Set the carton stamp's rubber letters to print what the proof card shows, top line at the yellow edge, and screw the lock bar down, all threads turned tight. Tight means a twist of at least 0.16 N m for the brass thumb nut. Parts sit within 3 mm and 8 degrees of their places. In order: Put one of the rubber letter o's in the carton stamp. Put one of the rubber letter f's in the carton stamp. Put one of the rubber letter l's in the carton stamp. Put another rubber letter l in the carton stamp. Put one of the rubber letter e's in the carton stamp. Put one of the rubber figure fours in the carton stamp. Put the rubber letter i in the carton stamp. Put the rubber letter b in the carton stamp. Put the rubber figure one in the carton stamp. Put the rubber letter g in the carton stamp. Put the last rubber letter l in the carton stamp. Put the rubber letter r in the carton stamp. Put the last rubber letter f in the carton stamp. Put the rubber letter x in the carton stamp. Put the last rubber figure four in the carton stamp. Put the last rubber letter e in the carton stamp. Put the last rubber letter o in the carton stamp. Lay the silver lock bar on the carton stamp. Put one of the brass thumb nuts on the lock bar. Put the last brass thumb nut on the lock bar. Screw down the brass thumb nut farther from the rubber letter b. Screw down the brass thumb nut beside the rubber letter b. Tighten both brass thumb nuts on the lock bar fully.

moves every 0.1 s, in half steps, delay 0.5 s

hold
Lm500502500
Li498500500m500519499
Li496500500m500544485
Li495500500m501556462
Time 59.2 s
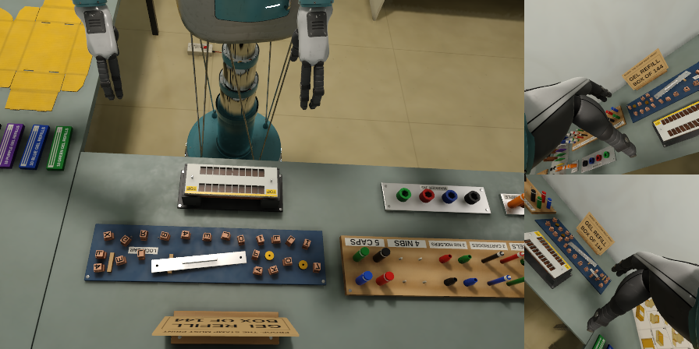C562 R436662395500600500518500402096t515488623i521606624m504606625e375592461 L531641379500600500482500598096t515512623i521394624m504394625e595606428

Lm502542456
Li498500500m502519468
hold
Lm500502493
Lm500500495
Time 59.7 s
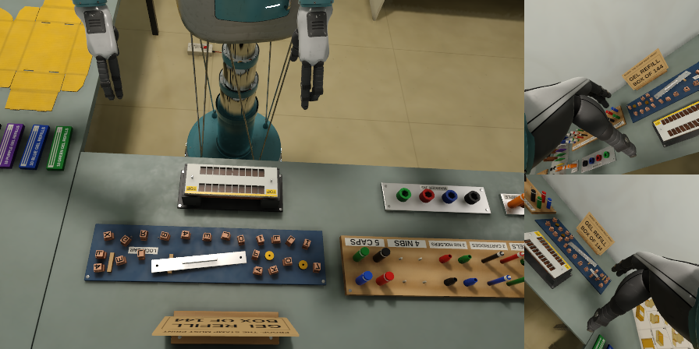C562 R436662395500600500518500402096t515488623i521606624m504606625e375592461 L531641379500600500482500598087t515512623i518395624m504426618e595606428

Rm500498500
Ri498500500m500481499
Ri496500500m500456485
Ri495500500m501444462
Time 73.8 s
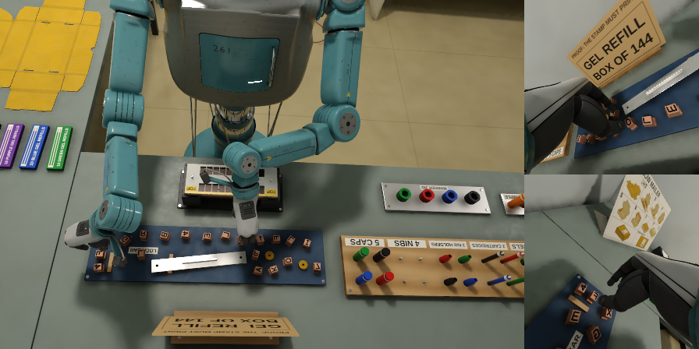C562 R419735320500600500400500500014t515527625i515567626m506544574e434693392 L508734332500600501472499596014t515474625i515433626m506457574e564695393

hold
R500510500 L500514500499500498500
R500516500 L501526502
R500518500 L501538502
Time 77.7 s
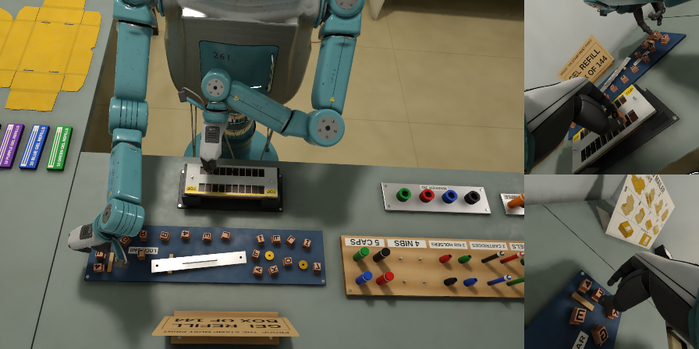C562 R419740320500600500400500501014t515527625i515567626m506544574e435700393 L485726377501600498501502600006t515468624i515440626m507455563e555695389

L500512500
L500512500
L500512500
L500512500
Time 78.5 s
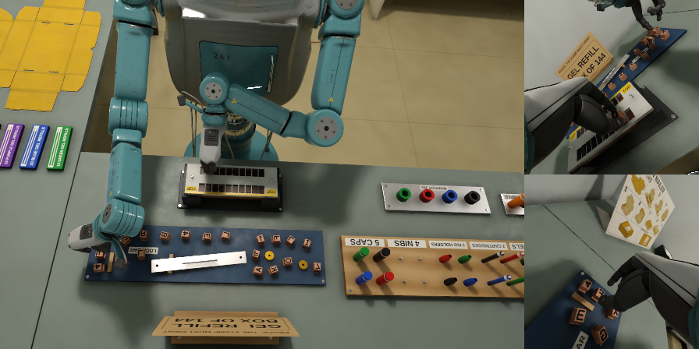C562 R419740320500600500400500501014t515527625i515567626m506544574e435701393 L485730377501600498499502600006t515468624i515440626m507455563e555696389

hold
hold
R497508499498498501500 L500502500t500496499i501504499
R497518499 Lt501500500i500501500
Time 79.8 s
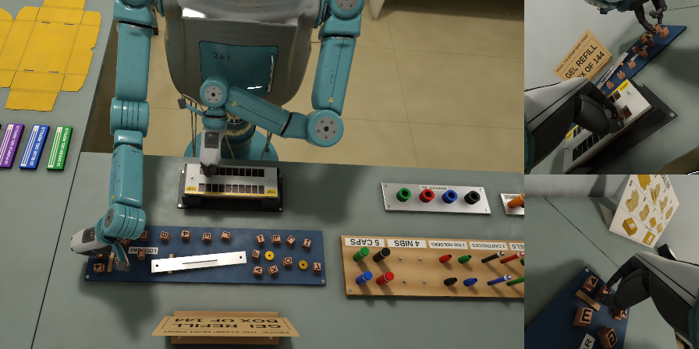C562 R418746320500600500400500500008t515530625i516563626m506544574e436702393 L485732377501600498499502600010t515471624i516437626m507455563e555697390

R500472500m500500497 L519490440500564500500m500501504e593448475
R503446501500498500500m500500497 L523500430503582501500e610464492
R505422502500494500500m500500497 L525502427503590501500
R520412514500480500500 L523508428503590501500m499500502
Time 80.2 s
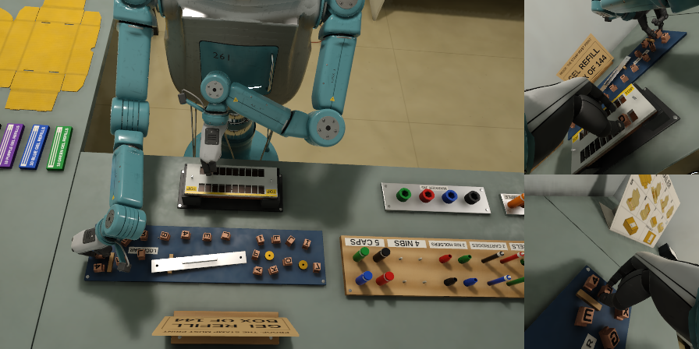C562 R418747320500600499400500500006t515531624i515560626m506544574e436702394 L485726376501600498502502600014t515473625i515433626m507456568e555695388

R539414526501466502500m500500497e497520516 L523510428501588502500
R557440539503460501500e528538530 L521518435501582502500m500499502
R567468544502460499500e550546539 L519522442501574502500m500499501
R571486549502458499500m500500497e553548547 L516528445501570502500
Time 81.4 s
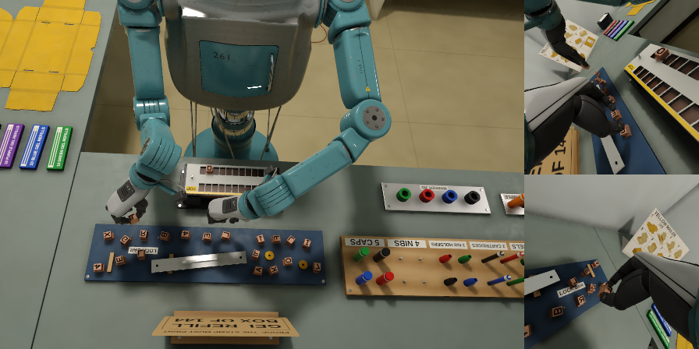C562 R444722337499600499416499446005t515532624i516560626m507544565e446715407 L497734339500600501600500496014t515473624i515432625m506457574e576678382

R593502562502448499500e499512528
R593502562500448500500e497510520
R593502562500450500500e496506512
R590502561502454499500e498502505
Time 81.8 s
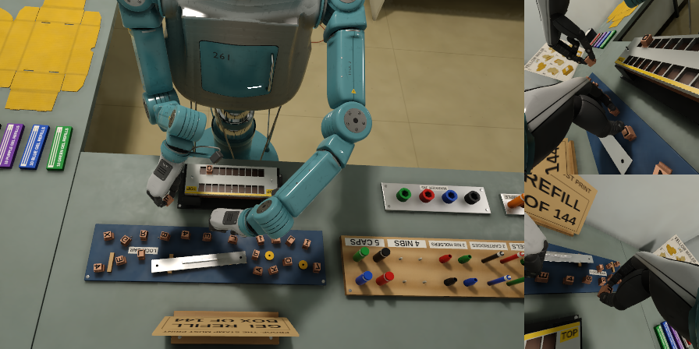C562 R464722351499600498443498418006t515532624i516560626m507545563e450721419 L498739335499600500598501479014t515473624i515432625m506457574e565680381

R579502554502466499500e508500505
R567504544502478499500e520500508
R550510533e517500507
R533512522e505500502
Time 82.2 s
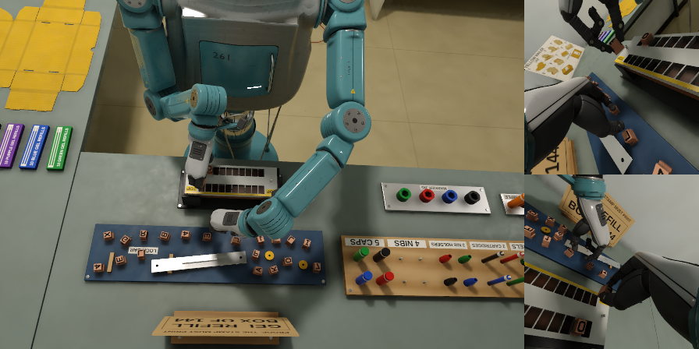C562 R483722364499600497477497403006t515532624i516560626m507545563e451724425 L498739335500600500598500479014t515473624i515432625m506457574e564680381

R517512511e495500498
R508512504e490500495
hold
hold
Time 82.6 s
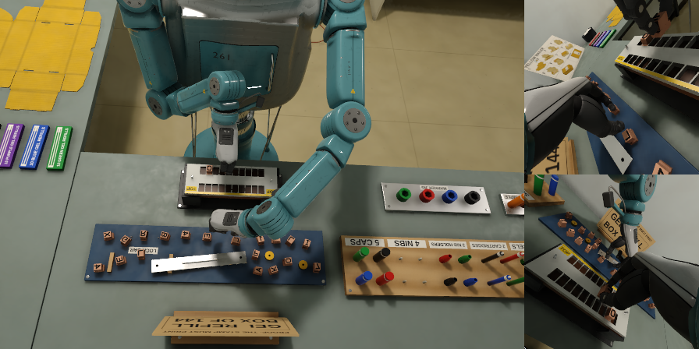C562 R499723375499600498500498400006t515532624i516560626m507545563e452724427 L498739335500600500598500479014t515473624i515432625m506457574e564680381

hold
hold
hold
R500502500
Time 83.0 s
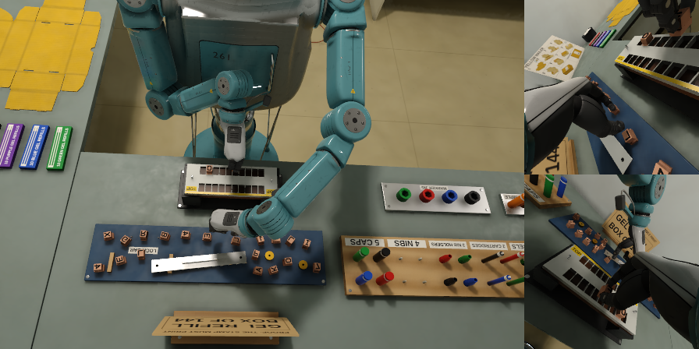C562 R503726377499600498499498400006t515532624i516560626m507545563e452724426 L498739335500600500598500479014t515473624i515432625m506457574e564680381

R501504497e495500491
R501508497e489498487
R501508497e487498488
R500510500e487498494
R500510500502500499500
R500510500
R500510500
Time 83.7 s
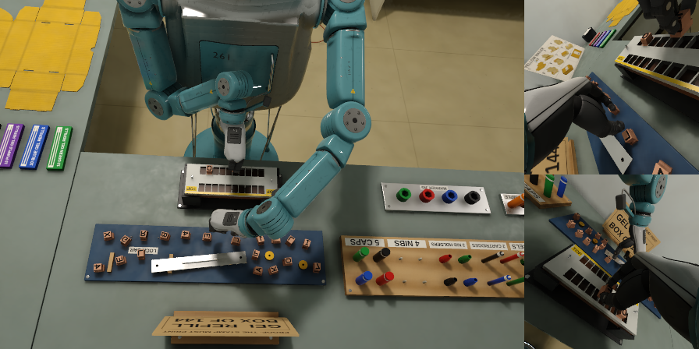C562 R503726377500600498500498400006t515532624i516560626m507545563e452724426 L498739335500600500598500479014t515473624i515432625m506457574e564680381

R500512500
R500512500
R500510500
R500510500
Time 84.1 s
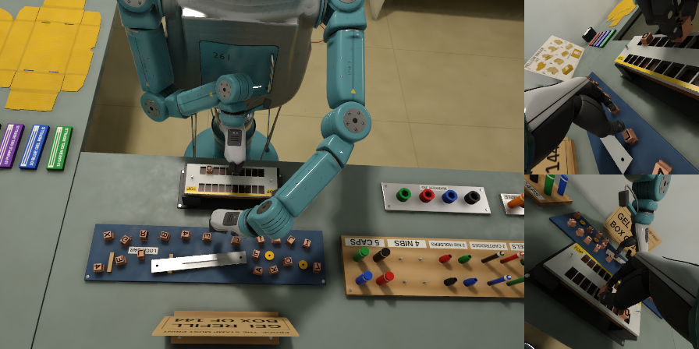C562 R503728377500600499499499400006t515532624i516560626m507545563e449724424 L498739335500600500598500479014t515473624i515432625m506457574e565680381

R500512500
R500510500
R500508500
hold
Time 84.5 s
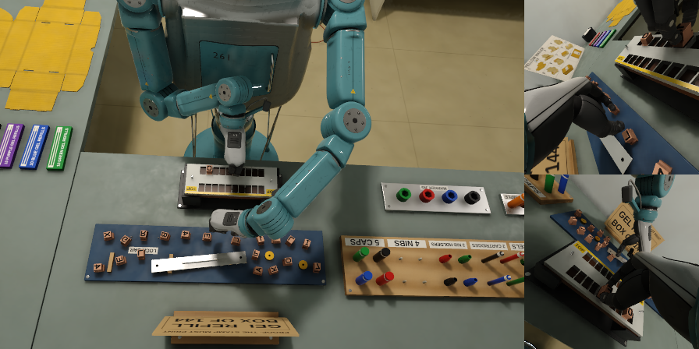C562 R503730377500600499499499400006t515532624i516560626m507545563e448724425 L498739335500600500598500479014t515473624i515432625m506457574e565680381

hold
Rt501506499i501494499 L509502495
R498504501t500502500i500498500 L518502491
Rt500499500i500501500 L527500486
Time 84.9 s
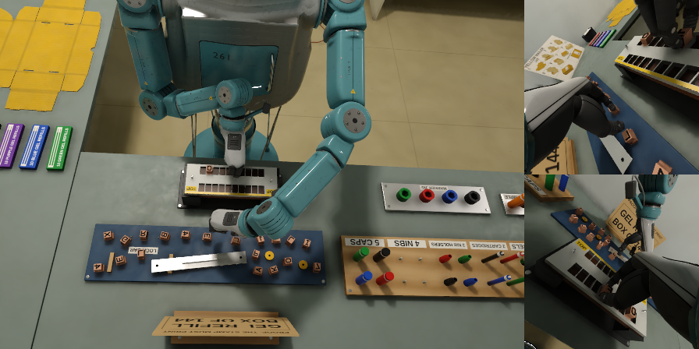C562 R503733377500600499499499400006t515532624i516560625m507545563e448725427 L498739335500600500598500479014t515473624i515432625m506457574e565680381

Rt500499500i500502500 L530500483
R500502500t500498500i500502500 L524500485
R500498500t500501500i500499500 L516500492
R500486500t500498500i499503500
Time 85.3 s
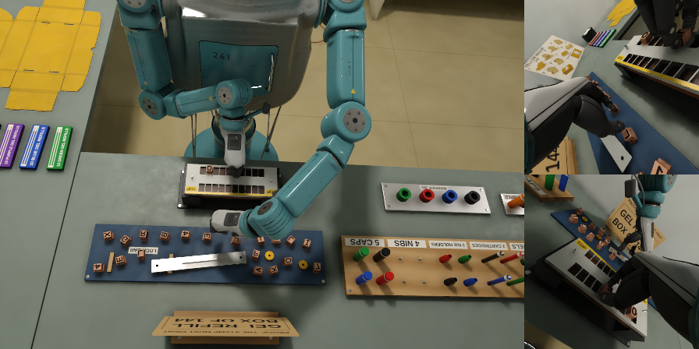C562 R503733377500600499499499400006t515531624i516560626m507545563e447725427 L499739334500600500598500479014t515473624i515432625m506457574e565680381

R499474498t500496500i499507500m500500502 L504500499
R493462492t500495500m500499506
R478460480t500498500i500504500m500499504e512494487
R451474452500496500500m500499507e476492475 L498500501
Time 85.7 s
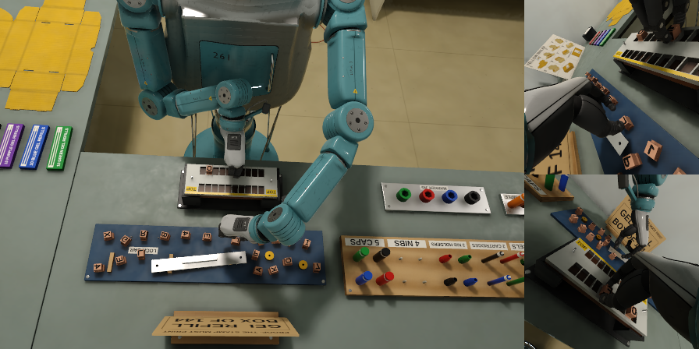C562 R503733377500600499499499400009t515530624i516561626m507545563e447725427 L504739332500600500598500479014t515473624i515432625m506457574e566679381

R425490427500494500500e439490467
R405498409500494500500m500500505e415482461
R399502405500492500500e394470455
R398508405500492500500m499500502e396468465 L500500500
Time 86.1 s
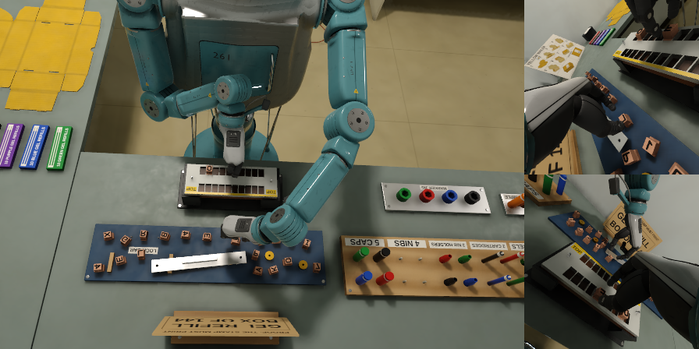C562 R502727376500600499499499400015t515526625i515568626m507544567e449724424 L505739331500600500598500479014t515473624i515432625m506457574e566679381

R398516405500492500500e415472482
R402528406500492500500e433478492
R405536407500492500500
R407544413500492500500
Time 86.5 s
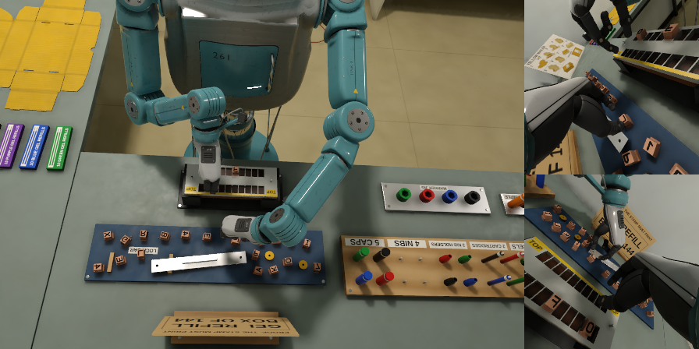C562 R486725360500600500504500400015t515526624i515568626m507544573e439722418 L505739331500600500598500479014t515473624i515432625m506457574e566679381

R413546419497494499500
R429540434497496499500
R447530449
R467520467499498503500
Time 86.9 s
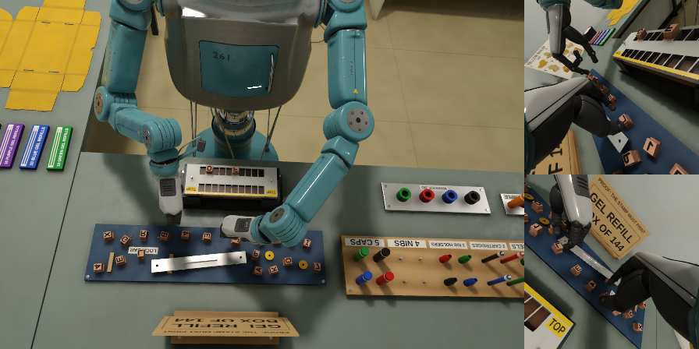C562 R464729340500600500510500400014t515526624i515568626m506544574e421715413 L505739331500600500598500479014t515473624i515432625m506457574e566679381

R481512482
hold
R497504499500500500500
hold
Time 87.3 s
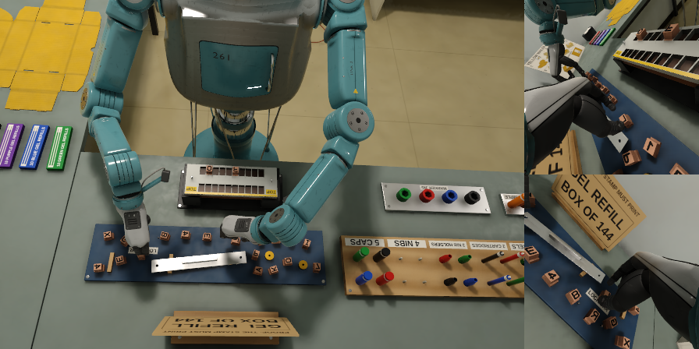C562 R448737324501600500514500401014t515526624i515568626m506544574e414711411 L505739331500600500598500479014t515473624i515432625m506457574e566679381

hold
L500508500
L500518500
L500526500
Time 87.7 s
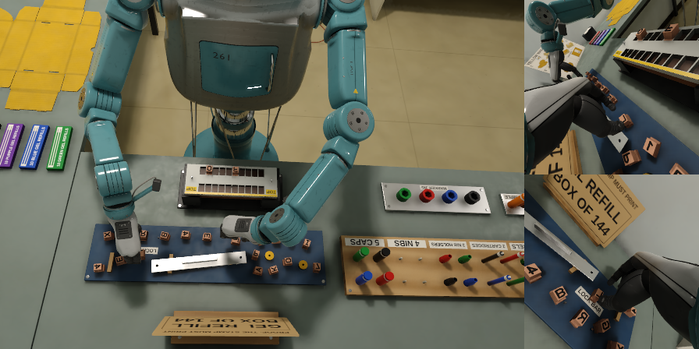C562 R444739321500600500514500401014t515526624i515568626m506544574e413709409 L505739331500600500598500479014t515473624i515432625m506457574e566679381

L500530500t500497500i499502500
L500526500t500495500i499504500
L498520501t500495500i500504500
Lt500495500i500505500
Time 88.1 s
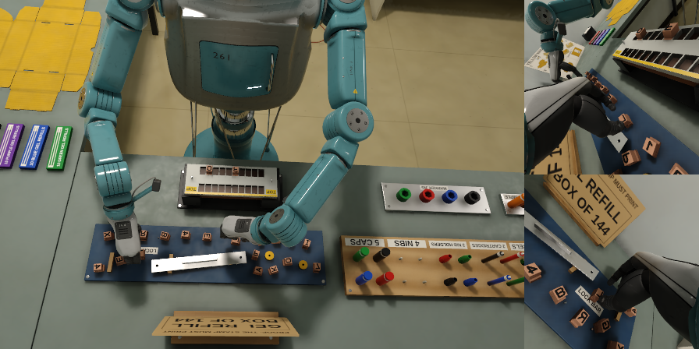C562 R444739321500600500514500401014t515526624i515568626m506544574e413709409 L505740331500600500598500479014t515473624i515432625m506457574e566679381

L500504500t500495500i501505500
Lt500496500i500505500
L500498500t500498499i500502499
L500486500t501494498i501506498m500500498
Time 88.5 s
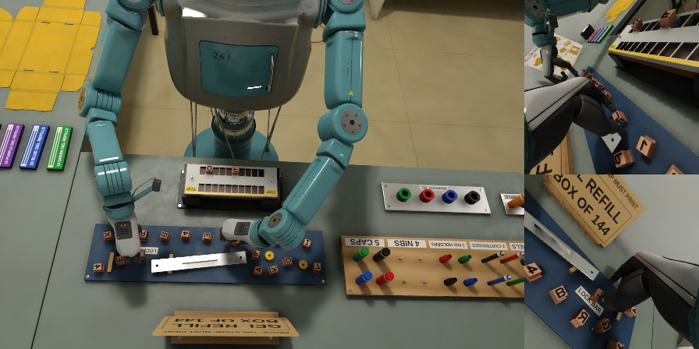C562 R444739321500600500514500401014t515526624i515568626m506544574e413709409 L505746331500600500598500479010t515470624i515434625m506457574e563682382

L501470497500498500500t501492497i501507497m500500497
L502446499500486500500i501507498m500500497
L501430504500470500500i501507498m500500497
L506430511500448500500m500500497
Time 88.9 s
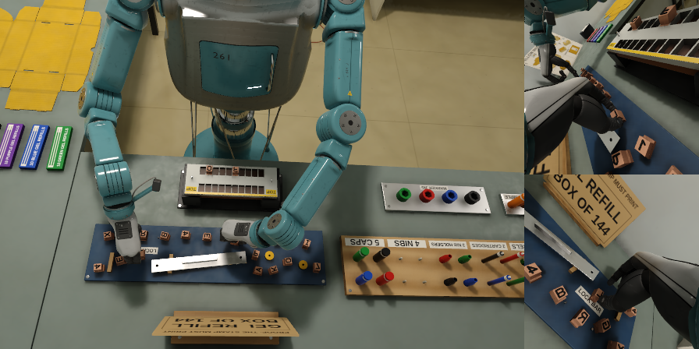C562 R444739321500600500514500401014t515526624i515568626m506544574e413709409 L505747331500600500598500479005t515467625i515437626m506457574e563682382

L507438519500430500500m500500497e598466511
L511450530501422502500
L512460545501422502500m500500497e575476520
L515472552503422501500e559494523
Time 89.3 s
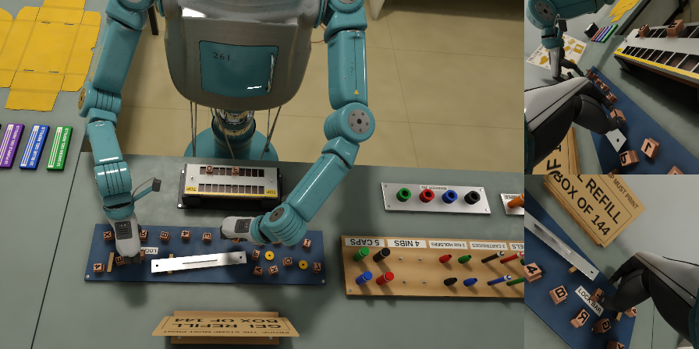C562 R444740321500600500514500401014t515526624i515568626m506544574e413709409 L505738331500600500599500486004t515466624i515438625m506456571e567681381

L515482554501422502500
L519490557501418502500m500500497
L520494561501412502500
L523496562499408503500
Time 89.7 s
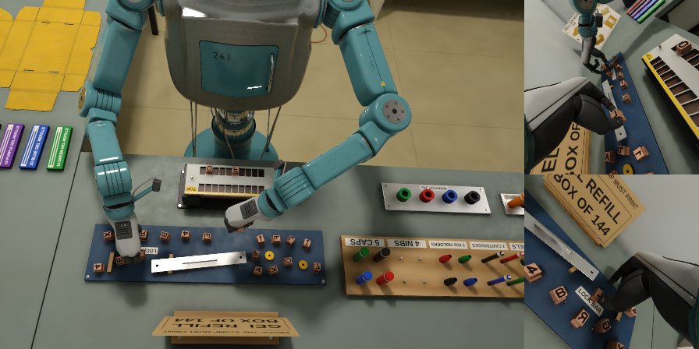C562 R444739321500600500514500401014t515526624i515568626m506544574e413709409 L507726336501600499594500535004t515466624i515438625m506456568e586674383

L519500559498416501500i501508498m500499498
L518502551498430501500
L513506542500452500500e473520495
L510512535502474499500
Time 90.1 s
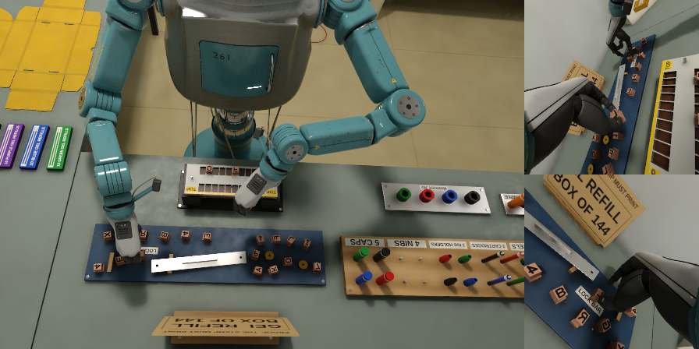C562 R444740321500600500514500401014t515526624i515568626m506544574e413709409 L511723348500600500559500580005t515466624i515438625m506456565e596675388

L508514523501488497500
L504514511
hold
L499504503
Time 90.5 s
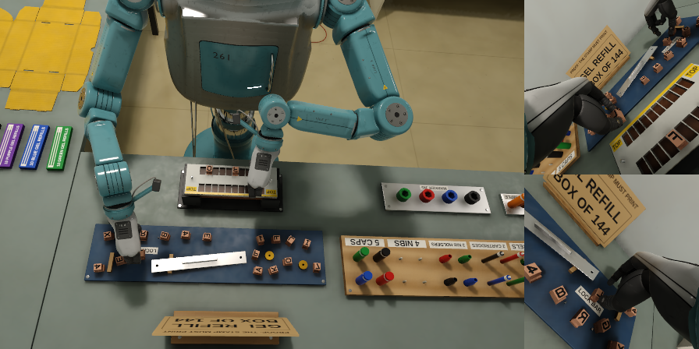C562 R444739321500600500514500401014t515526624i515568626m506544574e413709409 L515723359499600498508502600005t515466624i515438625m506455563e592682388

hold
hold
hold
hold
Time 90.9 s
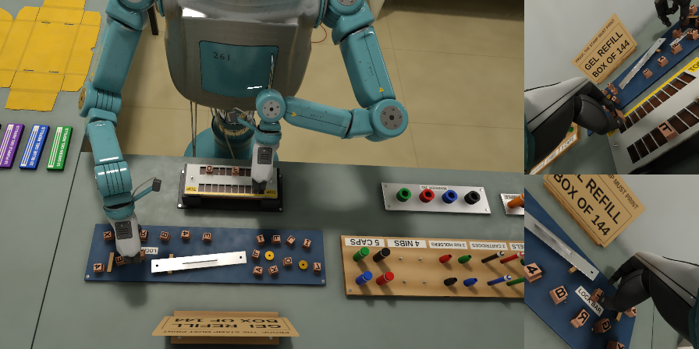C562 R444739321500600500514500401014t515526624i515568626m506544574e413709409 L517725363500600498499502600005t515466624i515438625m506455562e590684389

L499502503501500497500
L498506505501500496500
L498508505
L499510503
L500510500
L502510499
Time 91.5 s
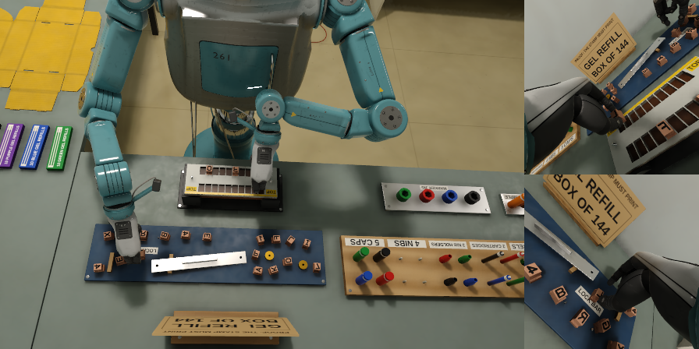C562 R444739321500600500514500401014t515526624i515568626m506544574e413709409 L517726363500600498500502600005t515466624i515438625m506455562e590684389

L502510499
L500512500
L500512500
L500510500
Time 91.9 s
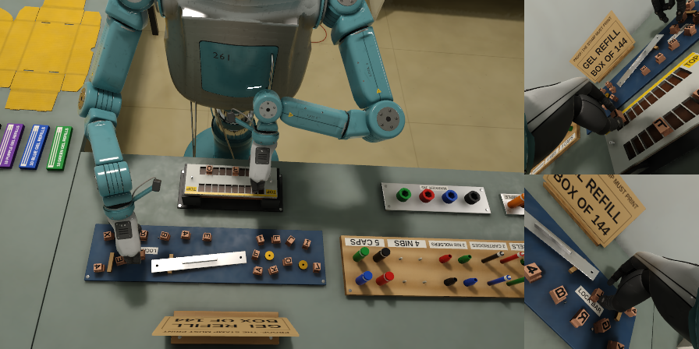C562 R444739321500600500514500401014t515526624i515568626m506544574e413709409 L516727364502600498500502600005t515466624i515438625m506455562e588685388

L500510500
L500510500
L500510500
L500510500
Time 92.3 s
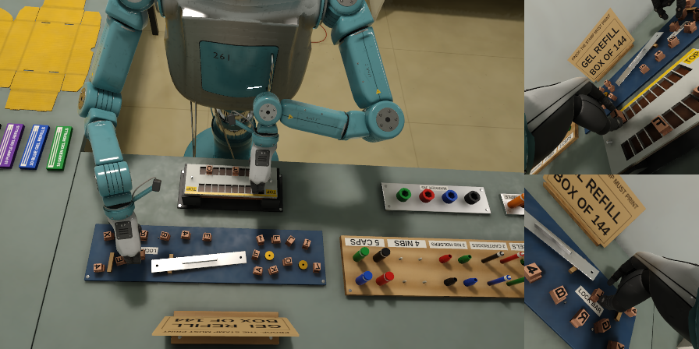C562 R444739321500600500514500401014t515526624i515568626m506544574e413709409 L516730364502600499500501600005t515466624i515438625m506455562e589686389

hold
hold
hold
R502508499 Lt501496499i501504499
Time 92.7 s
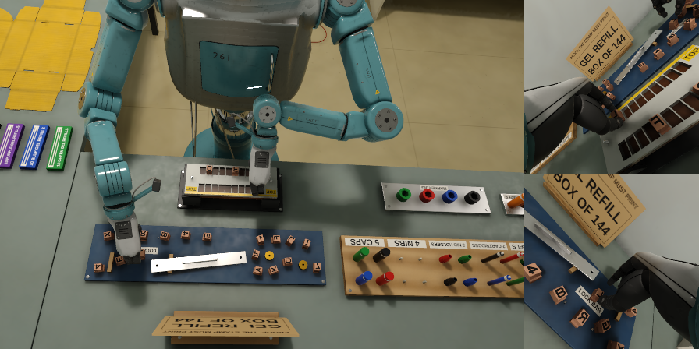C562 R444739321500600500514500401014t515526624i515568626m506544574e413709409 L516732364502600498500502600005t515466624i515438625m506455562e589687390

R504516501 L500502500t500499500i500501500
R504524501 Lt500501500i500499500
R502528499t500503500i500496500 Lt500502500i500498500
R500526500t500505500i500494500 L500500500t500503500i500498500
R502520499t500505500i500494500 L500494500t500500499i500501500
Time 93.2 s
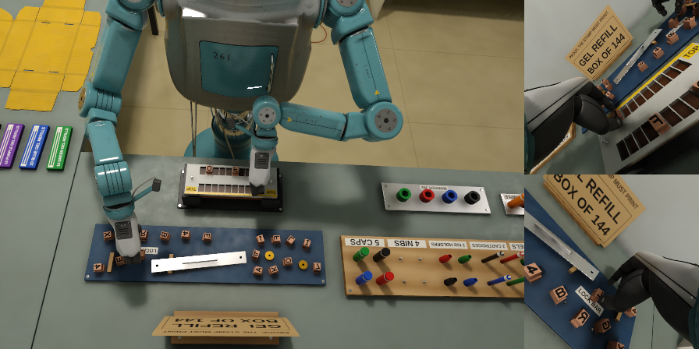C562 R444740321500600500514500401014t515526624i515568626m506544574e413709409 L516733364502600498500502600005t515466624i515438625m506455562e589688390

R500512500t500505500i500493500 L500486500t500504500i500497500
R500504500t500505500i501494500 L499476498t500504500i500498500m500501504
Rt500501499i500497499 L497466497500504500500m500501505e498478490
R500500500t500505498i501494497m500500499 L492462490500510500500t500503501i500499500m500500506e500470487
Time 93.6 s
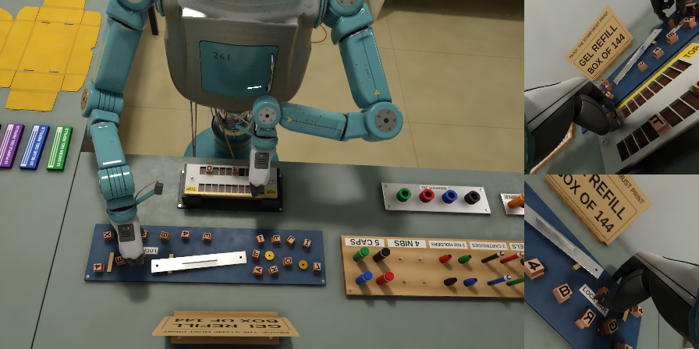C562 R445745321500600500514500401012t515528625i515566626m506544574e414711410 L516733364502600498500502600007t515468624i515436625m506455562e589688390

R500490500t500508497i501492496m500500497 L482472475501532496500m500500507
R500472500t501509498i501493498 L473488461500556494500
R502442499m500500497 L468500452499574492500m500501504
R506420506500502500500m500500497 L464508449497584491500m500500502
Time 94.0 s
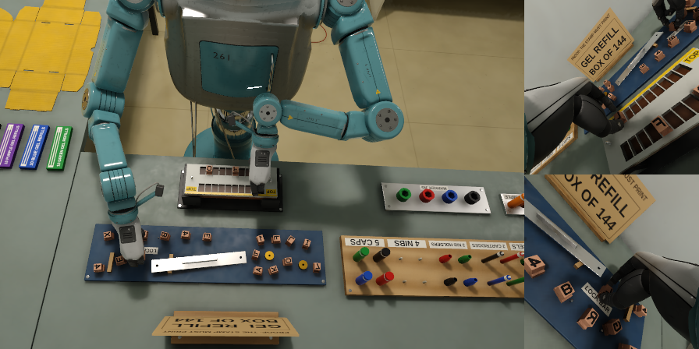C562 R445746320500600500514500401006t515531625i516561627m506544574e414711411 L516729364502600498500502600012t515471624i515434625m506456564e589687389

R524408525500504500500i501492498m500500497 L464512449495588491500m500500502e507468491
R547412547500506500500 L465516451494588494500e498468488
R569438566500508500500m500500497 L466520453494586496500
R584470578500510500500 L467524455492586496500
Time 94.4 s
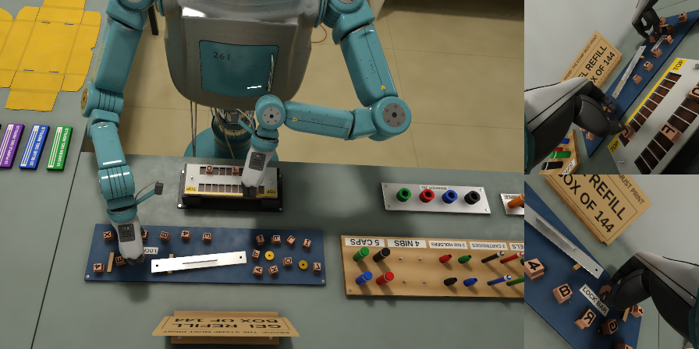C562 R445743321500600500514500401005t515532624i516560625m506544572e414710410 L512725358505600498529501596014t515474625i515433625m507456572e590680387

R589494587500508500500 L472524457492580496500
R592500588500508500500m500500497 L474522458491574499500
R592500588500508500500 L477522466492562501500
R592500588500508500500 L480520473494546500500
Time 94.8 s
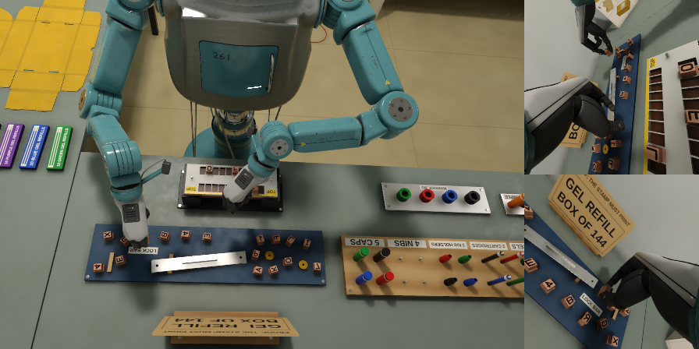C562 R451724327500600499511499401005t515532624i516560626m506544569e414708407 L505727348508599490580500561014t515474625i515433625m507456574e591674385

R582502579501508497500m500501498e541510502 L487514481496528499500
R566502565e519496487 L489510487498514501500
R546506545500502500500e506490481
R532512531e505494492 L497502497
